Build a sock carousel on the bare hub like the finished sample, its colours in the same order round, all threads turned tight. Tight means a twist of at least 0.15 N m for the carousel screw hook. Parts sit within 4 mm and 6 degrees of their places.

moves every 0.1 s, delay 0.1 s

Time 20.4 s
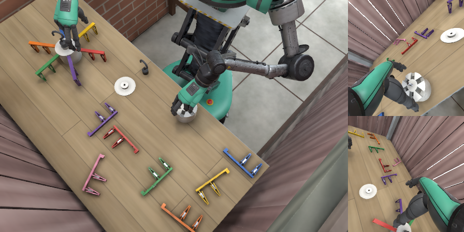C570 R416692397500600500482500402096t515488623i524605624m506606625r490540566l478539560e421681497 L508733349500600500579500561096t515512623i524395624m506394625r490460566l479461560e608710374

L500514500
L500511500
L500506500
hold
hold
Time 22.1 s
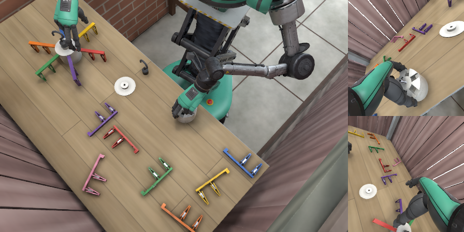C570 R416692397500600500482500402096t515488623i524605624m506606625r490540566l478539560e421681497 L508741349500600500579500562086t515503625i524402625m506402625r490460562l479461556e610711376

Lt501467499r500500497l500500498
hold
L500498500t501467500r500499497l500499498
L500488500
L500478500t501469500i499516501m500516499l500499499
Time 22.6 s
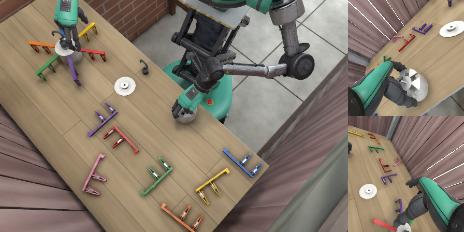C570 R416692397500600500482500402096t515488623i524605624m506606625r490540566l478539560e421681497 L508740349500600500579500562085t515503625i524403625m506402625r490460558l479460553e610711376

L500472500
L500474501t501469500r500499499l500499499
L500482500
Lt501470501m500515500l500499499
Lt501471501i499515502r499499499
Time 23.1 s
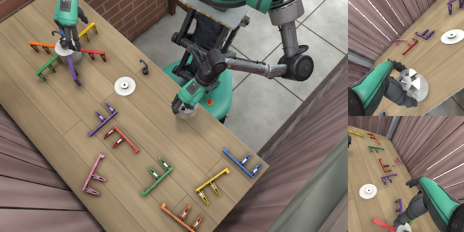C570 R416692397500600500482500402096t515488623i524605624m506606625r490540566l478539560e421681497 L508729349500600500579500561085t515503625i524403625m506402625r490458557l478459551e607709373

hold
L497499499500502500500t501470500r499499499
L479499492500507500500t501468500i499517502m500516500
L459498483500512499500m500517499
L449498478500514499500i499518501r500499500
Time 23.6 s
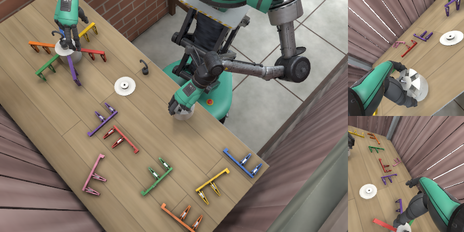C570 R416692397500600500482500402096t515488623i524605624m506606625r490540566l478539560e421681497 L503729347500600500583500556085t515503625i524402625m506402625r490457556l478458551e604710372

L451501480499514499500
L467512487499510500500
L485520494
L498517498
L501506500
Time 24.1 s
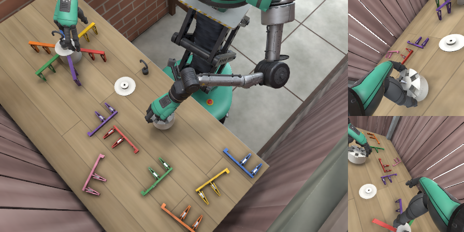C570 R416692397500600500482500402096t515488623i524605624m506606625r490540566l478539560e421681497 L485735340502600500591498542085t515503625i524403625m506403625r490457556l478458551e586710367

hold
hold
L500508500
L500516500
L500515500
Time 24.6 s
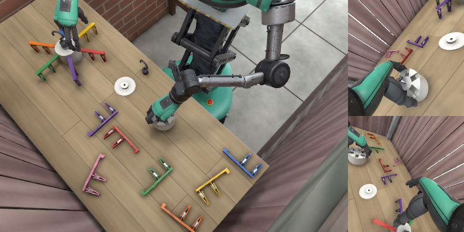C570 R416692397500600500482500402096t515488623i524605624m506606625r490540566l478539560e421681497 L485738340501600499591499542085t515503625i524403625m506403625r490457556l478458551e587711368

L500507500500501501500
L500502500
hold
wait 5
L500498500
L500486500
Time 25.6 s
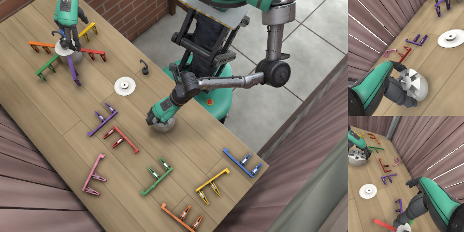C570 R416692397500600500482500402096t515488623i524605624m506606625r490540566l478539560e421681497 L485741340500600499591500541085t515503625i524403625m506403625r490457556l478458551e588712369

L499472499
L496463497500498500500
L489463492500496500500
L476474480500492500500
L463489469500488500500
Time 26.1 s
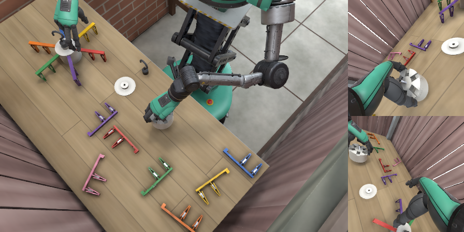C570 R416692397500600500482500402096t515488623i524605624m506606625r490540566l478539560e421681497 L483728338500600499590500543085t515503625i524403625m506403625r490457556l478458551e583709366

L456503465500486500500
L455512464500486501500
L458521466500486501500
L462529469499487501500
L473537479499491501500
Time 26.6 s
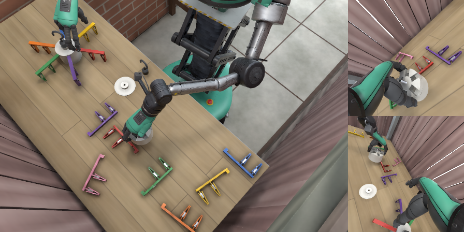C570 R416692397500600500482500402096t515488623i524605624m506606625r490540566l478539560e421681497 L462730321501600501578499563085t515503625i524403625m506403625r490457556l478458551e558702365

L485538488499495501500
L495526495
L501523498
hold
hold
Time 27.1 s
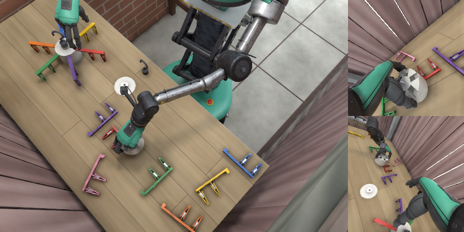C570 R417692398500600500482499402096t515488623i524605624m506606625r490540566l478539560e422681497 L454739316498600500572501569086t514505624i524405625m506404625r490457556l478458551e549699368

L499535496
L497550494500499498500
L499552495
R497502495 L502552496
R495504492 L496505494501500499500
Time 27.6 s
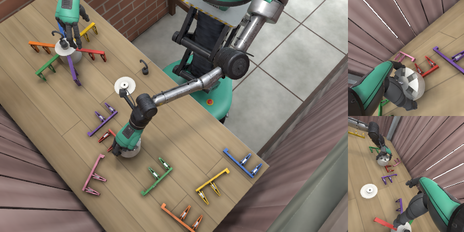C570 R417691399499600499482499402096t515488623i524605624m506606625r490540566l478539560e421680497 L452743314497600497572504570089t513507623i524404625m505403624r490457556l478458551e546698369

hold
R496502495
hold
hold
L503494502
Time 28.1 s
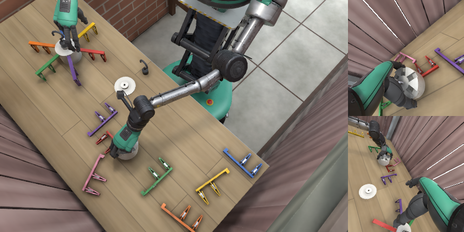C570 R416692397500600500482500402096t515488623i524605624m506606625r490540566l478539560e421681497 L450742313498600498572503570088t514505624i525402625m505401625r490457556l478458551e545698369

L506483503501501499500
L520479515502506497500
L538487530504511495500
L550493540506514493500
L554496542506515492500e549517496
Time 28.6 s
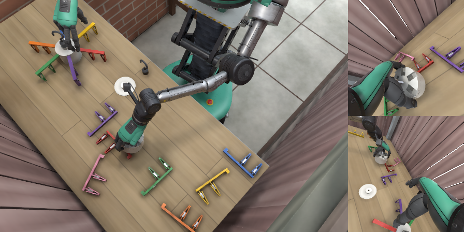C570 R416693397500600500482500402096t515488623i524605624m506606625r490540566l478539560e421681497 L459736319501600500577499564088t514504624i525401625m505401625r490457556l478458551e555702367

L553498542506516492500e548512498
L549502540506515492500t501467501e543510500
L536514530505511494500e531509504
L521524517504506496500
L509519507
